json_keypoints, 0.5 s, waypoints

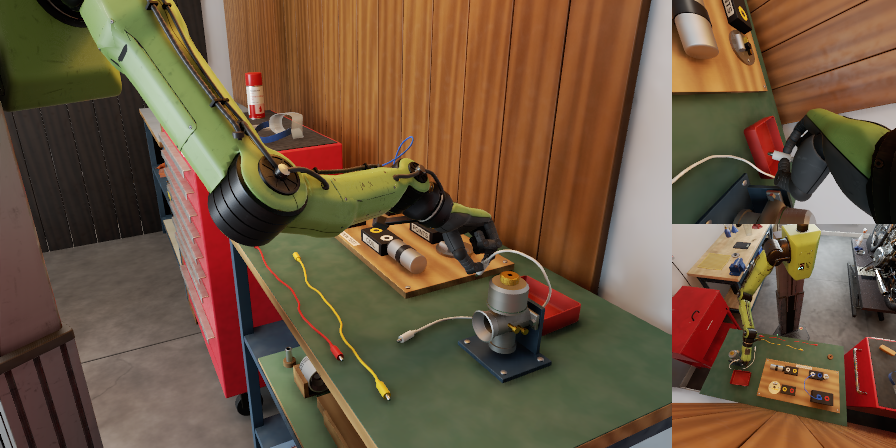R 452 -535 106, 1 -57 -82, 99 -9 7, 0, tips 18 36 106, 19 58 107, 6 45 62, -10 43 56. Base. Camera -314 -821 518, 72 58 -38, 61 -79 -3
{"arm": {"points": [451.1, -467.2, 204.5, 442.1, -534.5, 105.0, 462.5, -536.3, 106.5], "thumb": [17.6, 36.3, 105.8], "index": [18.7, 58.4, 107.2], "middle": [6.3, 45.3, 62.4], "ring": [-10.1, 42.8, 55.5]}, "base": [0.0, 0.0, 0.000]}

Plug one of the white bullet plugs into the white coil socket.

{"arm": {"points": [452.8, -465.8, 204.6, 444.3, -532.6, 104.8, 464.2, -534.4, 106.3], "thumb": [18.7, 40.4, 103.3], "index": [18.7, 53.6, 104.8], "middle": [6.3, 44.5, 63.0], "ring": [-10.1, 41.6, 56.7]}, "base": [0.0, 0.0, -0.008]}
